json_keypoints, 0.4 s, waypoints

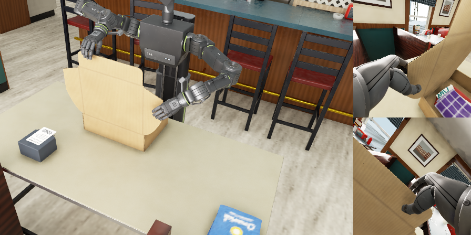R 617 -87 441, 42 4 -91, 90 9 43, 38, tips 13 11 105, 17 62 105, 3 62 106, -10 64 103, -23 65 92. L 613 236 277, -19 -68 -70, -96 26 0, 30, tips 13 -18 104, 17 -60 105, 3 -60 105, -10 -59 102, -23 -60 92. Base. Camera 1625 702 1031, -77 -28 -58, -41 91 9
{"right": {"points": [566.5, -91.9, 549.4, 591.4, -90.1, 428.5, 643.4, -84.8, 453.1], "thumb": [12.8, 11.5, 104.8], "index": [17.3, 62.2, 105.4], "middle": [3.4, 61.5, 105.8], "ring": [-10.2, 64.2, 102.6], "little": [-22.8, 64.9, 91.8]}, "left": {"points": [635.5, 318.1, 361.4, 589.1, 242.5, 276.8, 637.1, 229.4, 276.8], "thumb": [13.0, -17.6, 104.5], "index": [17.2, -59.8, 105.4], "middle": [3.2, -60.2, 105.0], "ring": [-10.2, -59.0, 102.2], "little": [-23.1, -60.1, 91.5]}, "base": [0.0, 0.0, 0.000]}

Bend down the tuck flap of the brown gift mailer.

{"right": {"points": [566.6, -91.9, 549.4, 598.3, -89.3, 431.7, 636.5, -85.5, 449.8], "thumb": [12.8, 18.9, 104.8], "index": [17.3, 53.1, 105.5], "middle": [3.4, 51.8, 105.8], "ring": [-10.2, 54.3, 102.6], "little": [-22.8, 56.7, 91.8]}, "left": {"points": [635.6, 318.1, 361.3, 595.2, 240.9, 276.8, 631.1, 231.1, 276.8], "thumb": [12.6, -23.9, 104.5], "index": [17.2, -51.7, 105.4], "middle": [3.2, -54.4, 105.0], "ring": [-10.2, -49.3, 102.4], "little": [-23.2, -51.9, 91.6]}, "base": [-0.1, -0.2, 0.000]}
